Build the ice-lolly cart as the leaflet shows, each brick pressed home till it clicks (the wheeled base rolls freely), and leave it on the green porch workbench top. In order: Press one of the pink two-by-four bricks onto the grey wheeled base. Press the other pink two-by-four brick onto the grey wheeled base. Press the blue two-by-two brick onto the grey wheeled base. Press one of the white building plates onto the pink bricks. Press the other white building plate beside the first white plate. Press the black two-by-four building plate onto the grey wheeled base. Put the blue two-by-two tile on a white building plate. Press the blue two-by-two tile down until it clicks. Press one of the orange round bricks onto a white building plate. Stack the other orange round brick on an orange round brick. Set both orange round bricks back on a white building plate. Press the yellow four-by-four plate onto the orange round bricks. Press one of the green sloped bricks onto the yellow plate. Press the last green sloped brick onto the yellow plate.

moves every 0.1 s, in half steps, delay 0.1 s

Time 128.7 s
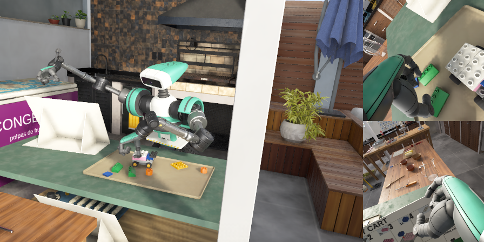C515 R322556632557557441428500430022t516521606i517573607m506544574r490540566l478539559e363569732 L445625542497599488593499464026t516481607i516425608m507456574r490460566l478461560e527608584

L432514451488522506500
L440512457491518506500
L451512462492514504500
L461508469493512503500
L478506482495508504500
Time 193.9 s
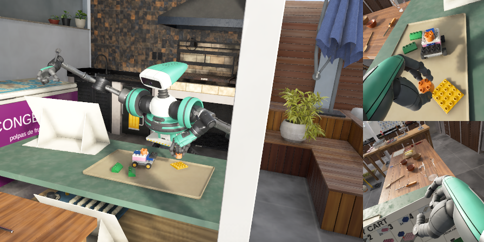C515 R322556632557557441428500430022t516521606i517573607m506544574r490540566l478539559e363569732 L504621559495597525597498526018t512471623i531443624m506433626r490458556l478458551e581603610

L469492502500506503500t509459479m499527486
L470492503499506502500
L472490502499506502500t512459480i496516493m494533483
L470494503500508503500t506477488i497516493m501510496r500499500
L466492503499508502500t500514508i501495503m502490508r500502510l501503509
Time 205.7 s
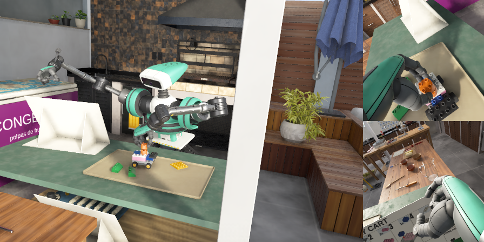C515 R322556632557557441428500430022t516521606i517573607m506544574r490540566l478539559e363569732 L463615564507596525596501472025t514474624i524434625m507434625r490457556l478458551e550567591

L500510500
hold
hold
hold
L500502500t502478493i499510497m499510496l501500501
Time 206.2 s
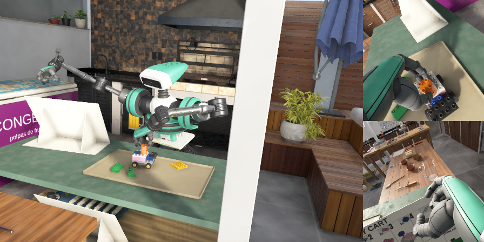C515 R322556632557557441428500430022t516521606i517573607m506544574r490540566l478539559e363569732 L463616564507597525596501472025t515474624i524434625m507434625r490457556l478458551e550568591

L500508500t504468488i498516495m499515494
L500514500t504466487m499516494
L503518500i497517495
L503520500m499516493
L500518500
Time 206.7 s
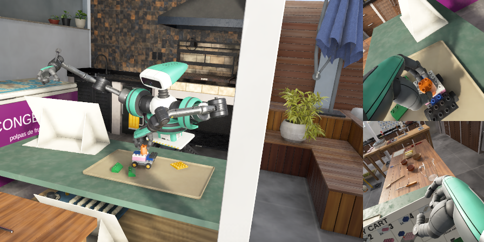C515 R322556632557557441428500430022t516521606i517573607m506544574r490540566l478539559e363569732 L463617564506597525596501472023t515472624i524434625m507434625r490457556l478458551e550568590

L500520500
hold
L503522500
hold
L504524498
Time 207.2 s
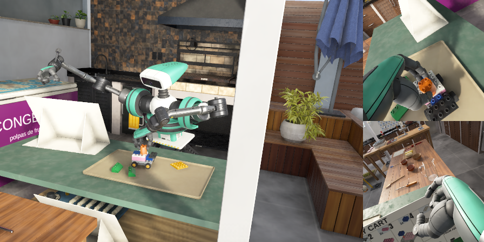C515 R322556632557557441428500430022t516521606i517573607m506544574r490540566l478539559e363569732 L463617564506597525596501472023t515472624i524434625m507434625r490457556l478458551e550568590

hold
hold
L503524500
hold
hold
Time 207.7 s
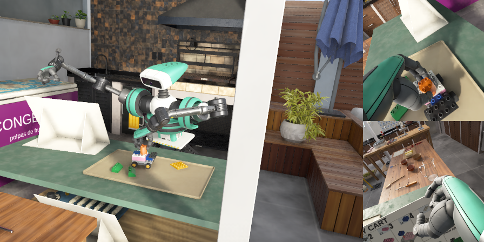C515 R322556632557557441428500430022t516521606i517573607m506544574r490540566l478539559e363569732 L463617564506597525596501472023t515472624i524434625m507434625r490457556l478458551e550568590

L501500498
L503498500t503474491i498513496m499513495
L503498500t501491498i499505499m500504499
Lt500501500i500499500m500499500
Lt500501500i500499500
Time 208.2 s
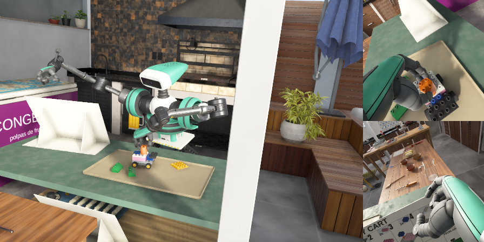C515 R322556632557557441428500430022t516521606i517573607m506544574r490540566l478539559e363569731 L463617564507597525596501472026t515474624i524433626m507433625r490457556l478458551e550568590

L500500500t500501500i500498500m500498500
Lt500501500i500498500m500498500
Lt500505500i500495500m500494500r500501501l500501501
Lt500507500i500494500m500493500r500501502l500500503
Lt500506500m500495500r500501503l500501504
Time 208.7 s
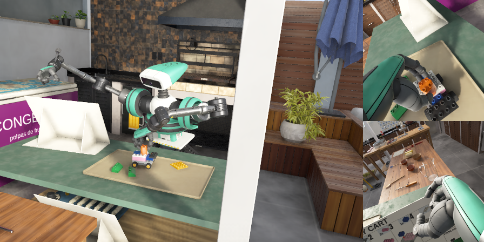C515 R322556632557557441428500430022t516521606i517573607m506544574r490540566l478539559e363569732 L463617564507597525596501472036t515479624i524427626m507427625r490457557l478459552e550568590

Lt500503500i500498500r500502507l501503504
L500498500l501502505
L500484500r500500504
L500468500r500500502l500500502
L500458503r500500502l500500502
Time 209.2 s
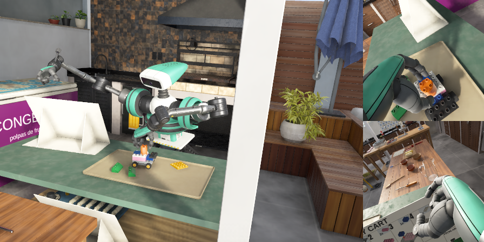C515 R322556632557557441428500430022t516521606i517573607m506544574r490540566l478539559e363569732 L463614564507597525596501472041t515482624i524425626m507425625r490459564l479461558e550567591

L500462503
L500476500
hold
L500500500
hold
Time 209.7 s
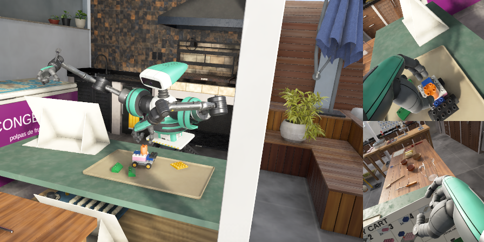C515 R322556632557557441428500430022t516521606i517573607m506544574r490540566l478539559e363569732 L463609564507597525596501472041t515482624i524425626m507425625r490459566l478461560e549566591

hold
Li500499500m499501500
Lt500507501i498491501m499509497
Lt500518502i495480501m498522480
Lt500526499i495475499m500529461
Lt500524498i494478497m501521455
